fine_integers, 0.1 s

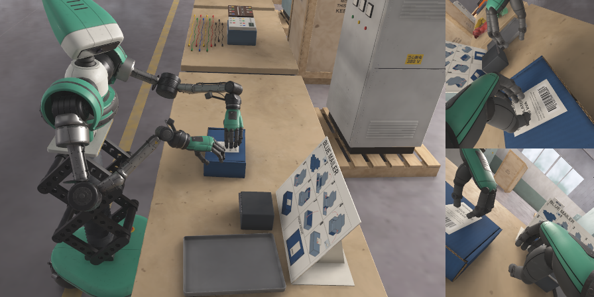R 518 -193 135, 40 8 -91, 90 16 41, 36, tips 15 21 124, 21 72 125, 4 72 125, -13 73 122, -27 75 110. L 577 -25 98, 0 -3 -100, 0 100 -3, 28, tips 16 -26 124, 21 -69 126, 4 -69 125, -13 -70 122, -27 -72 110. Base. Camera 528 -1405 1012, 2 83 -56, 100 0 4
51808,-19255,13515,18171,21781,4710,3611,1470,2095,12402,2092,7200,12509,433,7213,12517,-1274,7349,12166,-2745,7454,10961,57669,-2481,9846,13,31387,-482,2777,1637,-2619,12443,2102,-6898,12550,405,-6893,12530,-1263,-7020,12185,-2706,-7235,10954,0,0,0

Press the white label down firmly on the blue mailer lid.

51684,-19203,13542,18161,21772,4703,3614,1489,2154,12404,2089,7207,12506,436,7221,12513,-1271,7356,12162,-2748,7426,10960,56160,-2298,8612,-5,31420,-566,2940,1595,-2477,12443,2103,-6824,12503,403,-6878,12483,-1266,-7017,12188,-2712,-7244,10954,-15,21,4
